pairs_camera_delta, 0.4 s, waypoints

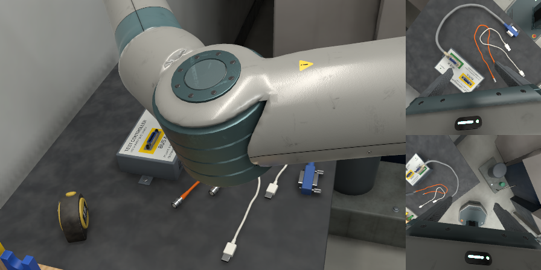R 289 -400 782, 9 75 65, 88 -36 30, 128. L -36 -66 809, 30 63 72, 55 50 -67, 128. Camera 622, -8 -75 -65

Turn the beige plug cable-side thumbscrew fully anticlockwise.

R: position x=+0 y=+0 z=+0 rotation rx=+0.0 ry=+0.0 rz=+0.0 | L: position x=-5 y=-84 z=+54 rotation rx=-0.2 ry=+13.5 rz=+28.4
